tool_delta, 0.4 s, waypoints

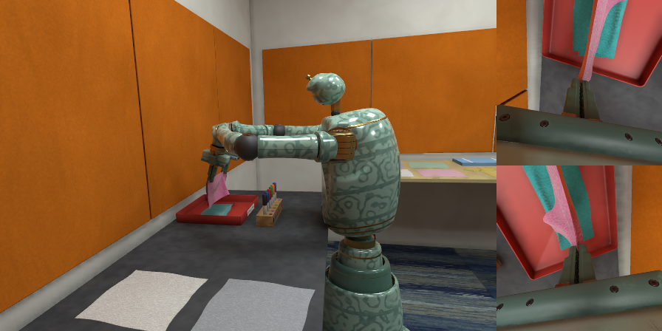R -132 293 1578, -29 95 8, -93 -30 23, 3. L -177 293 1396, -29 95 8, 92 30 -26, 3. Base. Camera 493, -1 17 99, 100 5 0

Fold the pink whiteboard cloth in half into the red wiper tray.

R501501500499500500503 L499500501501500500502 B500449501
